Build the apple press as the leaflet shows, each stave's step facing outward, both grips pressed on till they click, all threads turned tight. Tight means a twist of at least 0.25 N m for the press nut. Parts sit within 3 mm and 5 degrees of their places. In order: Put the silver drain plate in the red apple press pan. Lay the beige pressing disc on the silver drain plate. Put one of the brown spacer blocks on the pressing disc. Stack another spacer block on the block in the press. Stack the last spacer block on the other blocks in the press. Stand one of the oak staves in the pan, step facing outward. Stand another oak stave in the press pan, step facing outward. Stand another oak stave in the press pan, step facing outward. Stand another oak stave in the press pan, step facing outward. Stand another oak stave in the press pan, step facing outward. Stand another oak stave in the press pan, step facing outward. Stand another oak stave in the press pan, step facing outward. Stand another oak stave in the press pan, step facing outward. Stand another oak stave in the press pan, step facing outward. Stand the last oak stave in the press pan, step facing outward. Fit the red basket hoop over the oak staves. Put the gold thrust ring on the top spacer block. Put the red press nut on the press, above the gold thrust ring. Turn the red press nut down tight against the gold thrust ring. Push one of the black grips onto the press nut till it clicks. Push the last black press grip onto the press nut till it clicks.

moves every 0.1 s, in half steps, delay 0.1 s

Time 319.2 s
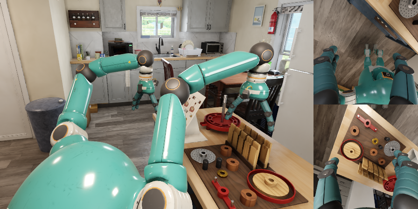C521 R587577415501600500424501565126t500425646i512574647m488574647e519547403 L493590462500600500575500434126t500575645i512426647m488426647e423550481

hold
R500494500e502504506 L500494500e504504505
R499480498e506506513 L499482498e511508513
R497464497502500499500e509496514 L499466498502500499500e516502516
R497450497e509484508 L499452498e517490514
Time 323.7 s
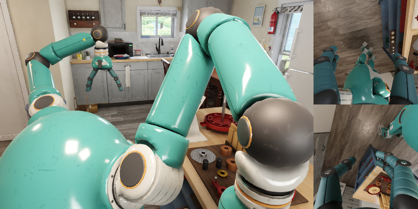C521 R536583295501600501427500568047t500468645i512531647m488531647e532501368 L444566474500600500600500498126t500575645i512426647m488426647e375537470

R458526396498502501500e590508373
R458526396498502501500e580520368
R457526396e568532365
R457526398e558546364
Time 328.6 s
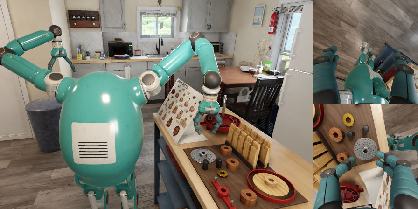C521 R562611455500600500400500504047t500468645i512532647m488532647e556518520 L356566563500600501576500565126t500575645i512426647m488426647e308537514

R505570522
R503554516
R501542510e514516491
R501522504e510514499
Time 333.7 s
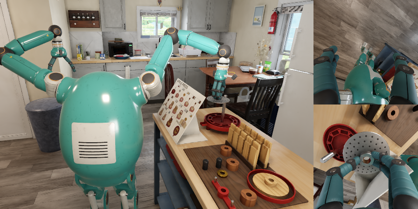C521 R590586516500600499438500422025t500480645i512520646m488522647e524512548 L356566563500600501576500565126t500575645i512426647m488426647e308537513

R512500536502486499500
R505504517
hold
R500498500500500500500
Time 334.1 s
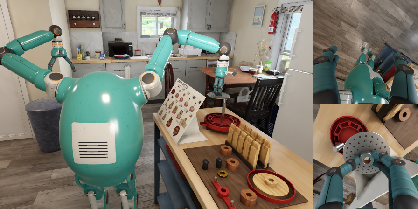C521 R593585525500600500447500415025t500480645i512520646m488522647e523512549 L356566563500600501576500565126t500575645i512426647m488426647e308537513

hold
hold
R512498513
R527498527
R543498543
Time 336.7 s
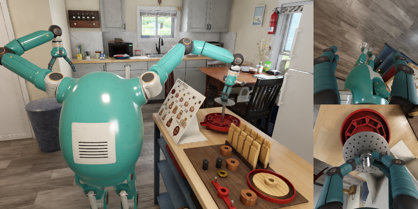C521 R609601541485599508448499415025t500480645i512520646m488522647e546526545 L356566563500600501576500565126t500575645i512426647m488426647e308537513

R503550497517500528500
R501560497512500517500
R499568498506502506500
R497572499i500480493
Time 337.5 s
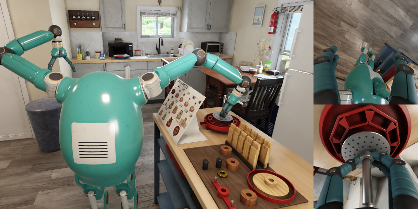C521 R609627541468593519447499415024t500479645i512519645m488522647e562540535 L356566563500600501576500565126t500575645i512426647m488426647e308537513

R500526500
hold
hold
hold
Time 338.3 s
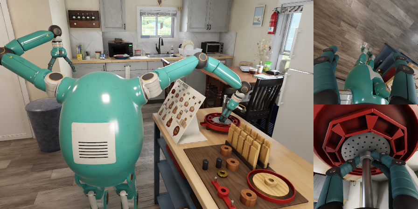C521 R609634541468593519447499415025t500479645i512519646m488522647e563543535 L356566563500600501576500565126t500575645i512426647m488426647e308537513

Rt500498499i500503500m500503500
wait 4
Rt500499500
Ri500501501
Rt500499501i500502501
Rm500499500
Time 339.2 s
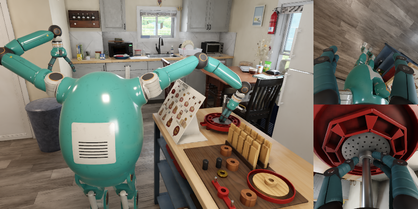C521 R609634541467592520447499415033t500475645i512524647m488525647e563543534 L356566563500600501576500565126t500575645i512426647m488426647e308537513

Ri500501500
hold
R500496500t500496500i500504500m500503500
R500482500t500493500i500507500m500506500
R499468498i500506500
R501462485
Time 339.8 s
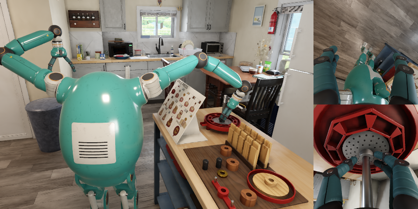C521 R609631541467593520447499415042t500470646i512529647m488528647e563542534 L356566563500600501576500565126t500575645i512426647m488426647e308537513

R506462465499500498500t500497500i500503500m500503500
R511458442496500495500t500494500i500506500m500506500
R514452424496498495500
R516450411496498493500
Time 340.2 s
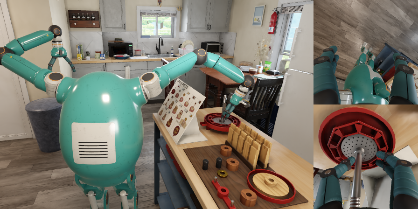C521 R611622531470594518447500415052t500465646i512534647m488533647e562538533 L356566563500600501576500565126t500575645i512426647m488426647e308537513

R517450402496500493500
R517450402494500494500
R517450402494500494500
R518450404496500493500
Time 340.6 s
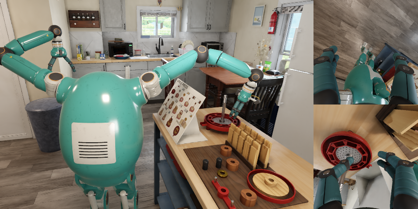C521 R615611510475596515448500415057t500462646i512536647m488536647e563534528 L356566563500600501576500565126t500575645i512426647m488426647e308537513

R518452404496500493500
R519454402496500493500
R516458398495500491500
R513470395495500491500
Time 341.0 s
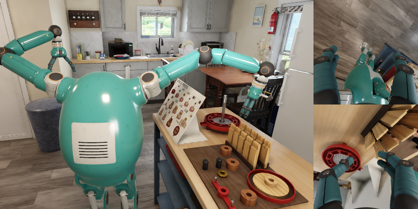C521 R619600488481597512447500415057t500462646i512536647m488536647e566534520 L356566563500600500576500565126t500575645i512426647m488426647e308537513

R508482394494500494500
R505498389494500494500
R501510391495500491500
R497520392495500491500
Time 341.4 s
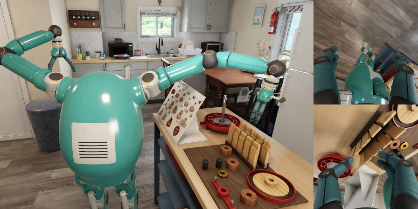C521 R621597465486599508447500415057t500462646i512536647m488536647e571538509 L356566563500600501576500565126t500575645i512426647m488426647e308537513

R495526392495500491500
R495528392495500491500
R495528392495500491500
R495528392493500492500
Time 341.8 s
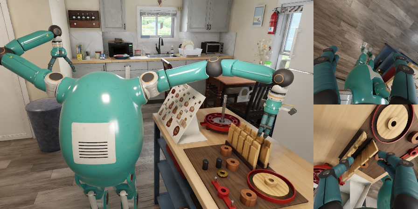C521 R620603441493600505447500415057t500462646i512536647m488536647e574545495 L356566563500600501576500565126t500575645i512426647m488426647e308537513

R494532395494500494500
R494546403496500493500
R496560413498500492500
R499572437498500494500
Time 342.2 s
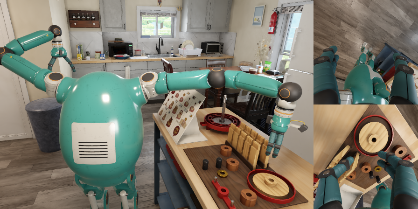C521 R619612419498600501447500415057t500462646i512536647m488536647e574554478 L356566563500600501576500565126t500575645i512426647m488426647e308537513

R498578461497500497500
R500570481497500497500
R500552494
R499528498
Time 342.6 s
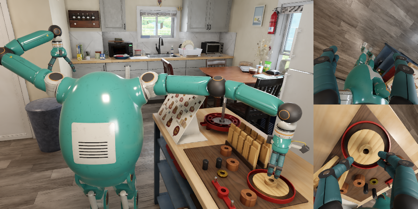C521 R619627411500600500447500415057t500462646i512536647m488536647e573562469 L356566563500600501576500565126t500575645i512426647m488426647e308537513

hold
hold
hold
hold
R503510501
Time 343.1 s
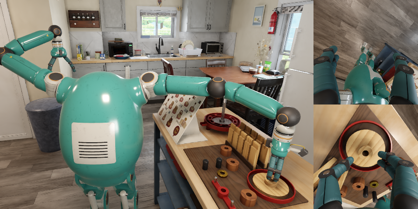C521 R619629411500600500447500415057t500462646i512536647m488536647e573563469 L356566563500600501576500565126t500575645i512426647m488426647e308537513

R503524501
R503534501
R500538500t500504500i500496500m500495500
R500532500t500505500i500495500
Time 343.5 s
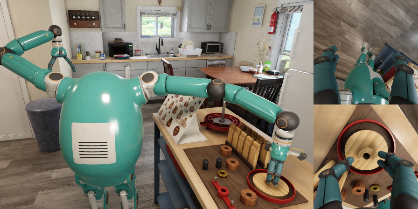C521 R619635411500600500447500415057t500462646i512536647m488536647e572565468 L356566563500600501576500565126t500575645i512426647m488426647e308537513

R500520500t500505500i500495500m500495500
R500510500t500506500i500495500m500494500
Rt500506500i500495500m500494500
R500500500t500506500i500495500m500494500
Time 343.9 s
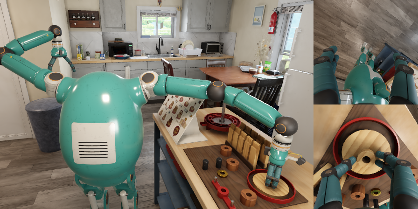C521 R619639411500600500447500415044t500469646i512530647m488529647e572567468 L356566563500600501576500565126t500575645i512426647m488426647e308537513

Rt500506500i500495500m500494500
Rt500501500i500495500m500498500
Ri500498500m500499499
Rt500513496i500492498m500490497
Rt500525491i500484495m500482494
R500496500t500532485i500477491m500475491
R500478500t500530486
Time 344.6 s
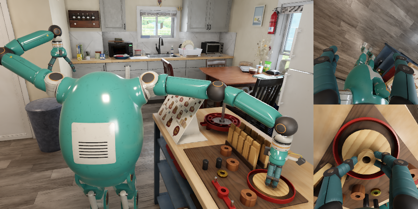C521 R619639411500600500447500415035t500474646i512525647m488525647e572567468 L356566563500600501576500565126t500575645i512426647m488426647e308537513

R500456500i500477491m500475491
R501434502t500529487i500476491
R504416505
R508408512500498500500
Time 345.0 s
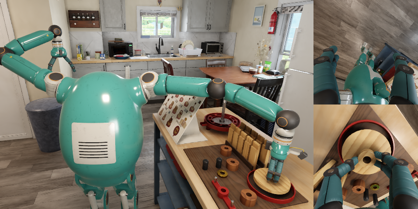C521 R619630411500600500447500415033t500475645i512525646m488525647e573563469 L356566563500600501576500565126t500575645i512426647m488426647e308537513

R512410519500496500500
R515418529500494500500
R519432534500494500500
R518452530500494500500
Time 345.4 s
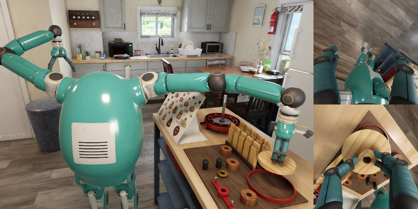C521 R622611415501600500450500414033t500475645i512525647m488525647e573556472 L356566563500600501576500565126t500575645i512426647m488426647e308537513

R512470525
R513466542501494502500
R515458567501488502500
R510458589500486500500
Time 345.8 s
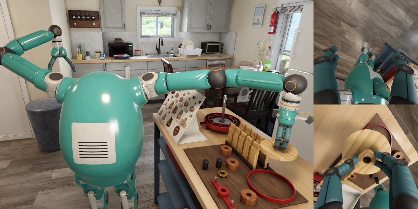C521 R625602423500600500453500412033t500475645i512525647m488525647e573553476 L356566563500600501576500565126t500575645i512426647m488426647e308537513

R499466603502486499500
R490474608500486500500
R485482605500488500500
R483484606501488502500
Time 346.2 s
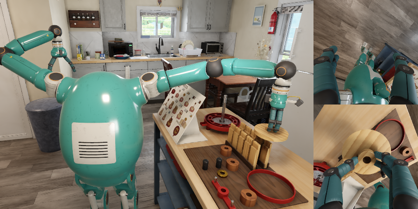C521 R625595444501600500463500407033t500475645i512525647m488525647e574544498 L356566563500600501576500565126t500575645i512426647m488426647e308537513

R484484608501486502500
R484484608500486500500
R481484607500486500500
R479480605501486502500
